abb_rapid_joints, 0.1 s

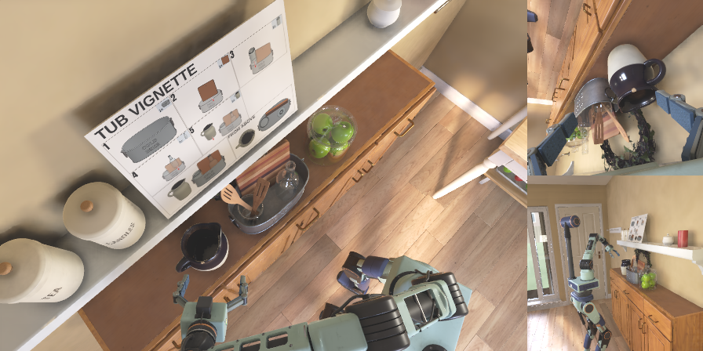R joints -40 40 3 66 -42 88 112, 564 238 238, 31 -59 -75, 89 46 0, 138. Torso joints 400. Base. Camera 422 230 1154, 17 -32 -93, -88 -48 0
MoveAbsJ [-40.1,39.9,3.1,65.8,-41.6,88.2,112.2], vmax, fine, tool0;
g_MoveTo 137.7;
Set_torso [399.9];
Set_base [0.0,0.0,0.0];

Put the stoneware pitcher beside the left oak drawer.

MoveAbsJ [-40.7,39.5,3.2,66.2,-41.1,89.0,112.6], vmax, fine, tool0;
